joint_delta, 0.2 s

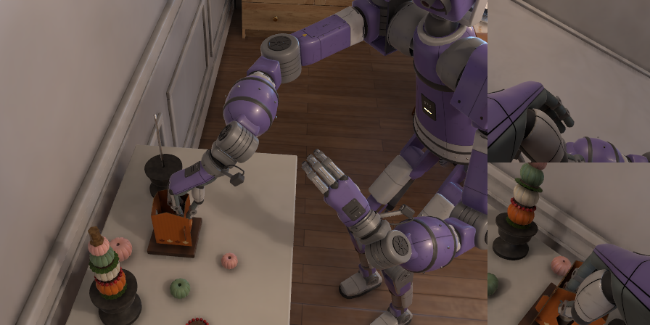R joints 107 6 -90 53 41 -67 84, 718 -19 113, 15 7 -99, 91 -39 11, 0, tips 15 39 124, 21 53 126, 3 51 126, -13 48 122. L joints 32 18 4 105 137 -56 -44, 456 114 278, 5 -100 9, -54 -10 -84, 40, tips 15 -19 124, 21 -74 125, 4 -74 125, -13 -75 122. Torso joints 432. Base. Camera 926 707 994, -32 -64 -69, -89 45 -1

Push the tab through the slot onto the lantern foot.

R494498499495496506502500t499508498i499494498m500498499r500499499 L500500500500500500500501t500500500i500501500m500500500r500501500 B500500500
